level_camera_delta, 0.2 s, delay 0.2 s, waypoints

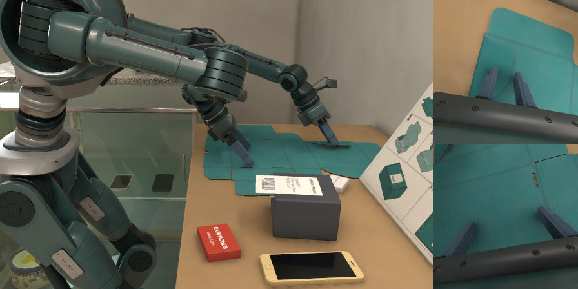R 84 366 1007, 63 77 0, -1 0 -100, 110. L 330 359 1099, 58 82 -7, 1 -9 -100, 30. Base. Camera 1204, 0 32 95, 100 -1 0

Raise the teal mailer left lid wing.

R499516499501498504501 L502503489499499500530 B500500500
